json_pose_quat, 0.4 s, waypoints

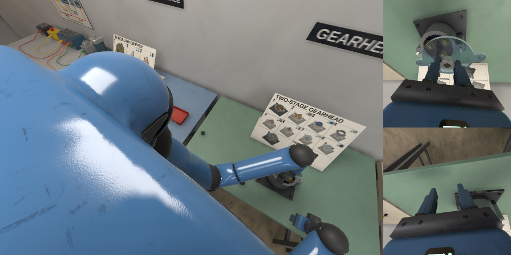R 446 -216 92, 31 0 -95, -34 93 -11, 50. L 553 -20 172, 33 -5 -94, 0 100 -5, 35. Base. Head 52 57. Camera 74 55 852, 34 43 -84, 79 -61 0
{"right": {"position": [0.446, -0.216, 0.092], "rotation": [0.153, -0.182, 0.971, -0.028], "gripper": 0.050}, "left": {"position": [0.553, -0.020, 0.172], "rotation": [0.169, -0.006, 0.985, -0.027], "gripper": 0.035}, "base": [0.000, 0.000, 0.000], "head": [0.910, 0.991]}

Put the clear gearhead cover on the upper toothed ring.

{"left": {"position": [0.576, -0.054, 0.167], "rotation": [0.174, 0.004, 0.985, -0.002], "gripper": 0.026}, "base": [0.000, 0.000, 0.001], "head": [0.905, 0.992]}
